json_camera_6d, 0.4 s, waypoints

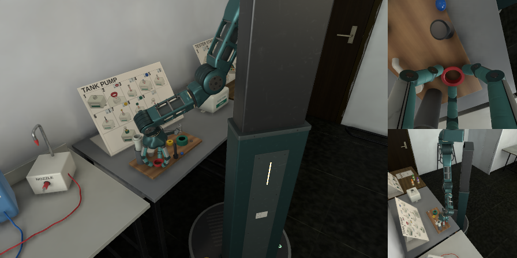R -147 131 1026, 3 84 54, -12 54 -83, 42, tips 0 -28 153, 26 15 153, -26 15 153. Base. Camera 692, -3 -84 -54
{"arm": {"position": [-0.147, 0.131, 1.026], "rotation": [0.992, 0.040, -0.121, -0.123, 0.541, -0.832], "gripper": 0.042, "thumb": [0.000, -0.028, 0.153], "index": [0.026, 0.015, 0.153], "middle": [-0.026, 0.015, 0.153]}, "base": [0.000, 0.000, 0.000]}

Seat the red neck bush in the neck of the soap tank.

{"arm": {"position": [-0.147, 0.132, 1.026], "rotation": [0.992, 0.040, -0.121, -0.123, 0.541, -0.832], "gripper": 0.025, "thumb": [0.000, -0.020, 0.150], "index": [0.017, 0.010, 0.149], "middle": [-0.016, 0.009, 0.149]}, "base": [0.000, 0.000, -0.001]}
